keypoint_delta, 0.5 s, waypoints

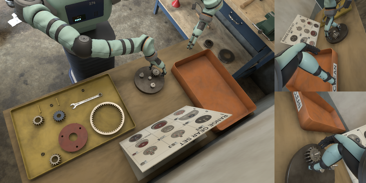R 210 833 521, -1 100 -3, 90 -1 -44, 61, tips 13 2 105, 20 76 106, 5 76 106. L 383 713 653, 0 100 0, 37 0 93, 81, tips 13 10 103, 18 -89 104, 3 -90 105. Base. Camera 890, 11 90 42, 99 -12 0

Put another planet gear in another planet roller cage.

R439442438518500521487501492t500500500i500501500m500500500 L499500500502500499502500499i500500500 B500500500
